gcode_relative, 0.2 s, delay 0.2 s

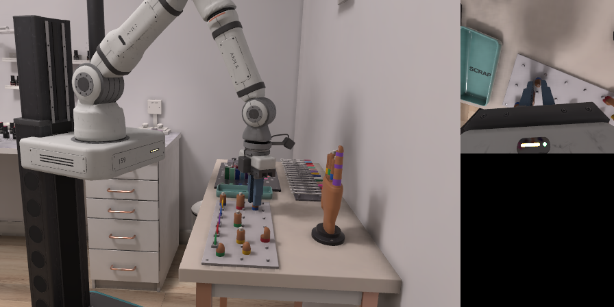R 550 11 27, -1 0 -100, 75 -66 -1, 16. Base. Camera 872 -884 361, -39 89 -22, 91 41 3

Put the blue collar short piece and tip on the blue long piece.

G91 G1 X0.1 Y0.0 Z-3.0 A0.0 B0.0 C0.0 S12.7
